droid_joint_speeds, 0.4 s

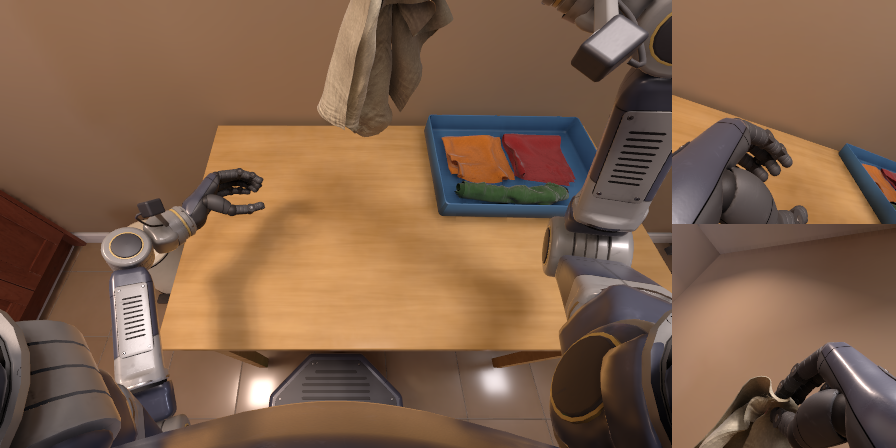R joints 34 60 -25 115 79 -59 -3, 464 -62 1409, 50 72 -47, 27 39 88, 0, tips 15 42 123, 20 57 125, 4 55 125, -13 51 122, -27 53 109. L joints -48 -12 68 106 79 -61 3, 454 160 1030, 21 -91 -37, -98 -18 -10, 40, tips 15 -19 124, 21 -75 126, 4 -74 125, -13 -74 122, -28 -77 109. Torso joints 676. Base. Head 0 60. Camera 100 0 1521, 50 0 -87, 0 -100 0

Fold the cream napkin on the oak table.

[0.03, -0.20, -0.06, 0.05, 0.02, -0.02, -0.17, 1.00, 0.000, 0.000, 0.000, 0.000, 0.000, 0.000, 0.000, 0.000, 0.000, 0.000, 0.000, 0.000, 0.000, 0.000, 0.000, 0.08, -0.07, -0.16, 0.16, 0.00, 0.17, 0.27, 0.58, 0.000, 0.000, 0.000, 0.000, 0.000, 0.000, 0.000, 0.000, 0.000, 0.000, 0.000, 0.000, 0.000, 0.000, 0.000, 0.000, 0.000, 0.000, 0.000, 0.00, 0.00]
